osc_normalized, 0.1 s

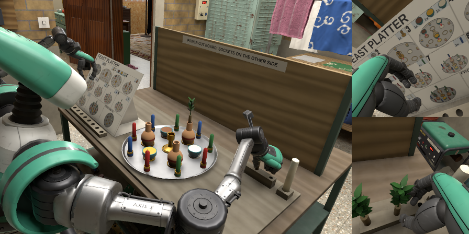R 718 -335 81, 27 32 -91, 77 -64 0, 23, tips 15 28 125, 23 66 125, 6 66 126, -10 40 66, -21 39 59. L 449 459 210, -1 1 -100, -99 -12 1, 25, tips 15 -27 124, 23 -67 126, 7 -67 125, -10 -40 66, -22 -39 60. Base. Camera -29 -672 620, 61 65 -45, 75 -65 7

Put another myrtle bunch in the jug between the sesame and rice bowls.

[0.014, 0.029, -0.002, 0.000, 0.000, 0.000, 0.71, 0.000, 0.013, 0.000, 0.000, -0.013, 0.000, 0.000, -0.019, 0.000, 0.000, 0.000, 0.000, 0.000, 0.000, 0.000, 0.000, 0.000, 0.000, 0.000, 0.000, 0.000, 0.46, 0.000, 0.000, 0.000, 0.000, 0.000, 0.000, 0.000, 0.000, 0.000, 0.000, 0.000, 0.000, 0.000, 0.000, 0.000, 0.000, 0.000, 0.000]
